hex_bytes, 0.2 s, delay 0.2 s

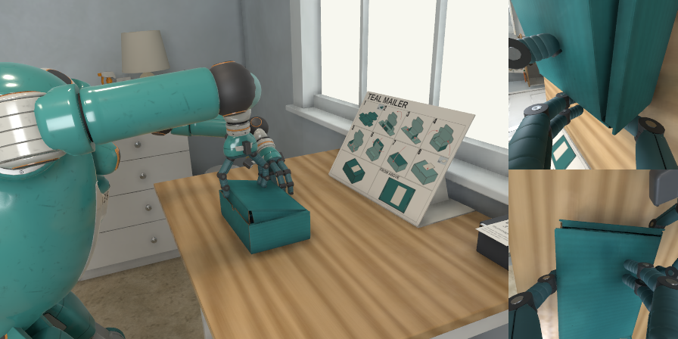R -54 423 1028, 3 100 2, 87 -3 48, 88, tips 0 -54 146, 12 52 146, -12 50 146. L 51 478 1087, 28 65 -70, -24 76 61, 28, tips 0 23 145, 12 -22 146, -12 -22 146. Base. Camera 524, -2 34 94, 100 7 0

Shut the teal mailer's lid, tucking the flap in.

8077E180780080080044380070E80C8008D88068008DE806800800800800800800C81800800800800800800800800800800800800
